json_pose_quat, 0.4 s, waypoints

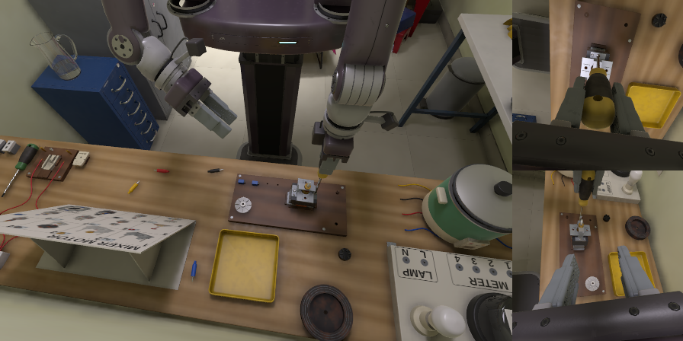R 398 -38 324, 25 75 -62, 92 1 38, 50. L 417 187 241, 2 -1 -100, 100 -2 2, 33. Base. Camera 738 90 738, -49 -10 -87, -14 99 -4
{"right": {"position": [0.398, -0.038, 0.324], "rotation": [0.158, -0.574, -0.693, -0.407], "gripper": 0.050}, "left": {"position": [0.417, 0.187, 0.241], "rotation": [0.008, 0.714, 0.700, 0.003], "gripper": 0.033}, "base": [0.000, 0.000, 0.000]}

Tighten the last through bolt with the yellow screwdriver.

{"left": {"position": [0.416, 0.188, 0.239], "rotation": [0.002, 0.945, 0.328, 0.006], "gripper": 0.000}}
